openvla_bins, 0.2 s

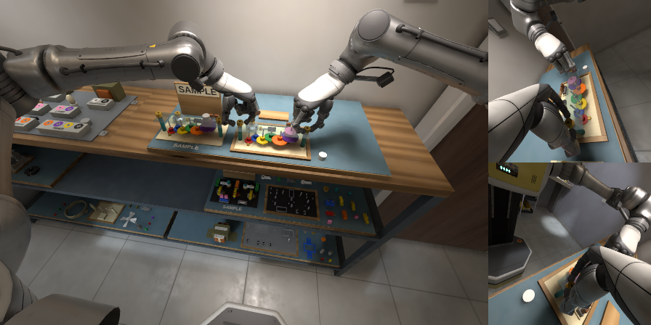R 174 -87 555, 1 68 73, -96 21 -18, 4, tips 17 36 122, 19 65 123, 7 47 76, -11 43 67. L -13 -111 576, -2 68 73, -97 16 -17, 12, tips 16 -31 122, 18 -71 124, 7 -47 78, -11 -43 69. Base. Camera 1295, 0 -68 -74

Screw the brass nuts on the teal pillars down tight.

128 128 129 129 182 187 0 128 128 128 128 128 128 128 128 126 128 128 127 129 129 128 128 74 70 16 129 124 128 129 132 128 128 128 130 128 128 129 128 128 128
